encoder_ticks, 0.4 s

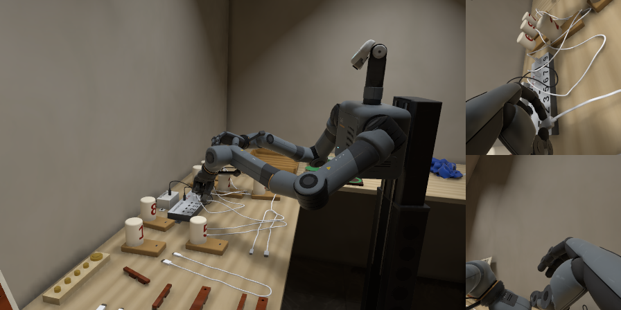R joints 7 38 -14 123 60 -21 32, 591 -103 258, 33 87 -36, 82 -8 57, 34, tips 17 22 123, 26 72 124, 6 72 124, -13 40 66. L joints 49 30 -46 86 55 -64 -28, 664 40 85, 25 18 -95, -31 95 10, 4, tips 17 -31 107, 25 -58 109, 6 -45 63, -14 -43 56. Torso joints 695. Base. Camera 554 1278 607, 0 -97 -26, -100 0 3
2123,2477,1890,3448,2725,1808,2412,34,17,22,123,26,72,124,6,72,124,-13,40,66,2610,2392,1530,3024,2669,1315,1730,4,17,-31,107,25,-58,109,6,-45,63,-14,-43,56,695,0,0,2048

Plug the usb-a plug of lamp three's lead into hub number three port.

2122,2474,1890,3449,2721,1806,2413,34,17,22,123,25,72,124,6,72,124,-13,40,66,2634,2347,1480,3066,2444,1163,2100,0,19,-40,104,24,-48,104,6,-45,64,-13,-42,56,695,0,0,2048
